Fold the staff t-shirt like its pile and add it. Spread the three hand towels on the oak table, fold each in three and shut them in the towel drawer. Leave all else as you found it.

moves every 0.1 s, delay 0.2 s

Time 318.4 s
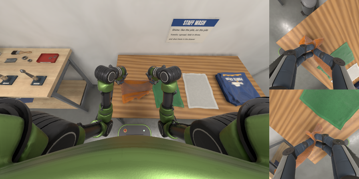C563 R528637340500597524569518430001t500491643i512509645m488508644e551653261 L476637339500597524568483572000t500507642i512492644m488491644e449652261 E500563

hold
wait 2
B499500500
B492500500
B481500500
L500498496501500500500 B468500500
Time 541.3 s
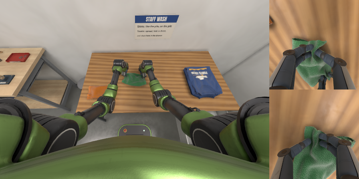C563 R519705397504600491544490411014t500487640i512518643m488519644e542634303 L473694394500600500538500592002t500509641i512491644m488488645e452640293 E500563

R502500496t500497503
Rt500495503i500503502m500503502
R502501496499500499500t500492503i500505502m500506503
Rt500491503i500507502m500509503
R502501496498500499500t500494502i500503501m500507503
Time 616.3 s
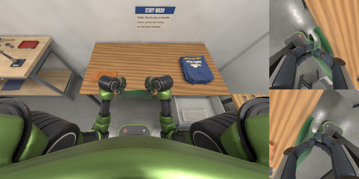C563 R525654328500600505559504420000t500494642i512508644m488508645e554654247 L474654327500600506558495581001t500508643i512491645m488490645e444654246 E500563

B469500500
B468500500
B478500500
hold
hold
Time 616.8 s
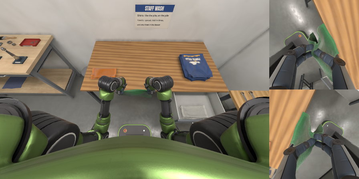C563 R525654327500600506559505420000t500494642i512508644m488508645e554654249 L474654327500600506558495581001t500508643i512491645m488490645e444654248 E500563

hold
hold
hold
hold
hold
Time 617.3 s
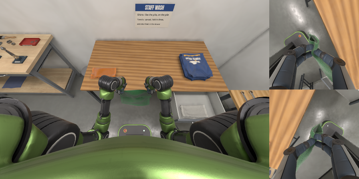C563 R525654327500600505559504419000t500494642i512508644m488508645e554654244 L474655326500600505558496581001t500508643i512491645m488490645e444654243 E500563

hold
hold
hold
hold
hold
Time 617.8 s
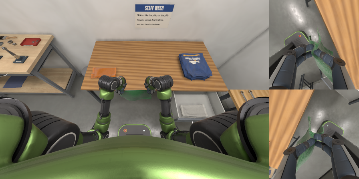C563 R525654328500600505559504420000t500494642i512508644m488508645e554654247 L474654327500600506558495581001t500508643i512491645m488490645e444654246 E500563

hold
hold
hold
hold
hold
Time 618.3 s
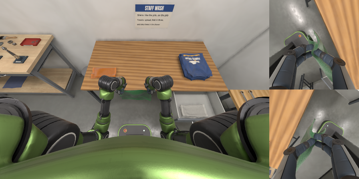C563 R525654328500600505559504420000t500494642i512508644m488508645e554654247 L474654327500600506558495581001t500508643i512491645m488490645e444654246 E500563

hold
hold
hold
hold
hold
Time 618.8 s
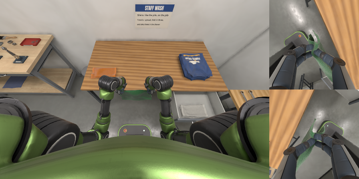C563 R525654327500600505559504420000t500494642i512508644m488508645e554654247 L474654327500600506558495581001t500508643i512491645m488490645e444654246 E500563

hold
hold
R500503500 L500503500
R500506500 L500506500
R500511501 L500511501
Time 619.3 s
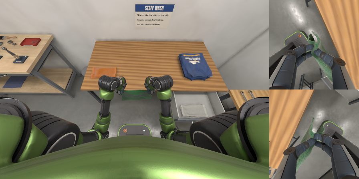C563 R525654328500600505559504420000t500494642i512508644m488508645e554654247 L474654327500600506558495581001t500508643i512491645m488490645e444654246 E500563

R500514501 L500513501
R500517502 L500517502
R500519503 L500520503
R500522504 L500523504
R500524505 L500525505
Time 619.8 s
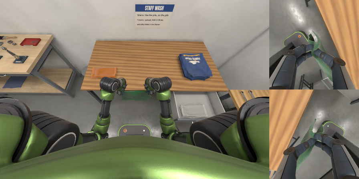C563 R525659328500600505559504420000t500494642i512508644m488508645e555654244 L474660328500600506558495581001t500508643i512491645m488490645e443654243 E500563

R500528506 L500527507
R501530508 L500530508
R501533510500501500500 L500532510500499500500
R500535512 L500534511
R500535513500502500500 L500535514500498500500
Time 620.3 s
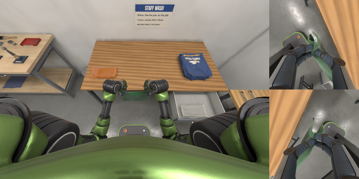C563 R525671331500600505559504420000t500494642i512508644m488508645e556654240 L474671331500600506558496581001t500508643i512491645m488490645e442654239 E500563

R500534515500502500500 L500534515500498500500
R500530517500502500500 L499531517500498500500m500515493
R500527519499502500500 L499526519499498500500
R500522523499503500500 L500522523499497500500
R500518526499503500500 L500518527499497499500
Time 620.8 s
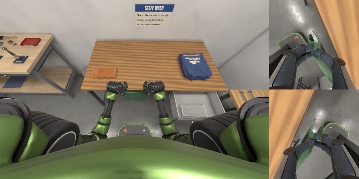C563 R525685338500600504557503418000t500494642i512508644m488508645e556654240 L474685337500600505556496583001t500508643i512491645m488490645e442654240 E500563

R500515531500504501500 L500515531500497499500
R501513534500504501500 L500513534500496500500
R501511536500504500500 L500510536500496500500
R500508537500503500500 L500508537500496500500
R500506536500503500500 L500506536500497500500
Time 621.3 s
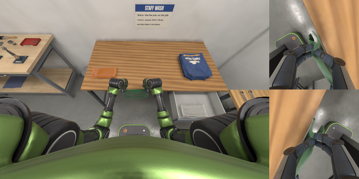C563 R525692349500600502553502415000t500494642i512508644m488508645e553654250 L474692348500600503552497585001t500508643i512491645m488490645e445654249 E500563

R500504536499503500500 L500504536500497500500
R501503536499503500500 L500503536500497500500
R500502536500503500500 L500502536499497500500
R500502536500503500500 L500502536
R500501536 L500501536500498500500
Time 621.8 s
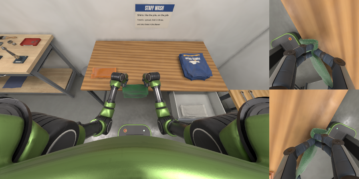C563 R525695365500600501549501413000t500494642i512508644m488508645e551652264 L474695365500600502548498588001t500508643i512491645m488490645e448652263 E500563

R500501536500502500500 L500501536500498500500
R500500536500502500500 L500500536500497500500
R501500535500502500500 L500500535
R501500534500502500500 L500500534500498500500
R501500531500502500500m500485493 L500500531
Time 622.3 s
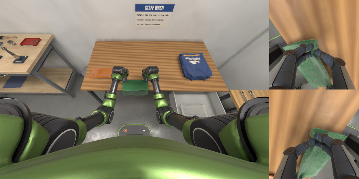C563 R525696381500600500546500411000t500494642i512508644m488508645e548648278 L474696380500600501545499589001t500508643i512491645m488490645e450648278 E500563

R500500528 L500499529501498500500
R500500525501501500500 L500499525
R500499523501501500500 L500499523
R500499520 L500499519
R500499517501501500500 L500499517500499500500
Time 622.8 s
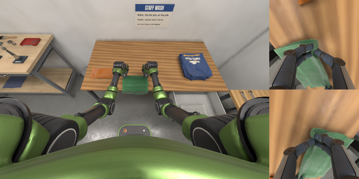C563 R525697393500600500544500410000t500494642i512508644m488508645e547642291 L473696393500600501543499591001t500508643i512491645m488490645e451642290 E500563

R500499514 L500499514
R500499511 L500499511
R500499506500501500500 L500499506
hold
L500499500
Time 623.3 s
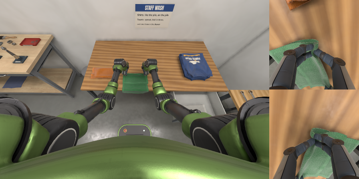C563 R525697400500600500543500410000t500494641i512508644m488508645e546638297 L473697400500600500542500591001t500508643i512491645m488490645e452637297 E500563

hold
hold
hold
hold
hold
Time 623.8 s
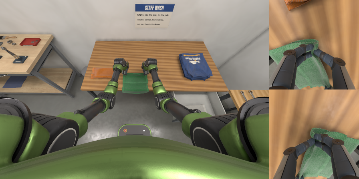C563 R525697400500600500543500410000t500494641i512508644m488508645e546637298 L473697400500600501542500591001t500508643i512491645m488490645e452637298 E500563

hold
R500499499
hold
hold
hold
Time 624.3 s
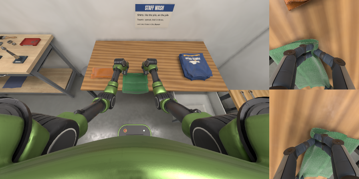C563 R525697400500600500543500410000t500494641i512508644m488508645e546637298 L473697400500600501542500591001t500508643i512491645m488490645e452637298 E500563

hold
hold
hold
hold
hold
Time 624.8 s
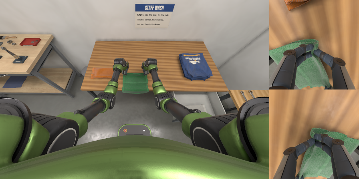C563 R525697400500600500543500410000t500494641i512508644m488508645e546637298 L473697400500600501542500591001t500508643i512491645m488490645e452637298 E500563

B502500500
B509500500
B520500500
B531500500
B539500500
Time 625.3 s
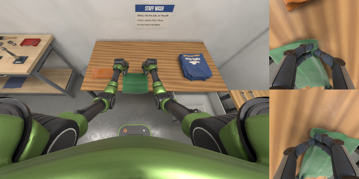C563 R525696401500600501543501410000t500494641i512508644m488508645e546638299 L473696401500600501542499591001t500508643i512491645m488490645e452637299 E500563

B544500500
B546500500
B545501500
B541501500
B535500500
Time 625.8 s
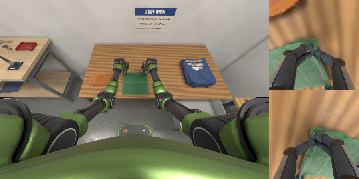C563 R525697400500600500543500410000t500494641i512508644m488508645e546637296 L473697400500600500542500591001t500508643i512491645m488490645e453636295 E500563

B526500500
B516500500
hold
hold
hold
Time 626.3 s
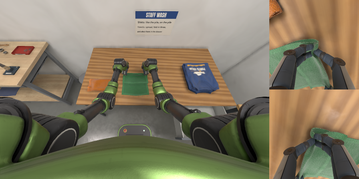C563 R525697399500600500543500410000t500494641i512508644m488508645e546638296 L473697399500600500542500591001t500508643i512491645m488490645e452637295 E500563

hold
hold
hold
hold
hold
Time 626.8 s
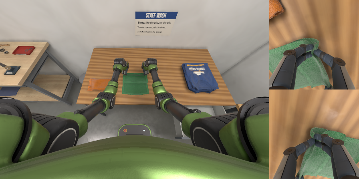C563 R525696401500600500543500410000t500494641i512508644m488508645e546637299 L473696401500600501542499591001t500508643i512491645m488490645e452637299 E500563

hold
hold
hold
hold
R500497498 L500497498
